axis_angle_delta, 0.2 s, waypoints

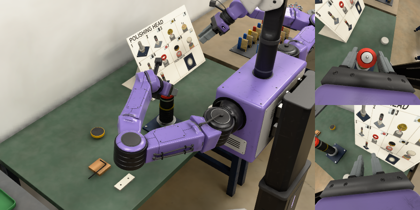R 450 -261 257, 54 46 -71, 64 -77 0, 25. L 392 65 196, 11 -75 -65, -99 -16 1, 58. Base. Camera -400 1154 1215, 47 -61 -63, -79 -62 1

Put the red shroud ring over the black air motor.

right position: 0.1 0.0 0.0; rotation: -0.30 0.95 0.02 0.1
left position: 0.1 0.0 -0.3; rotation: 0.71 -0.70 0.10 0.1; gripper: 4.8
base: 0.0 0.0 0.0
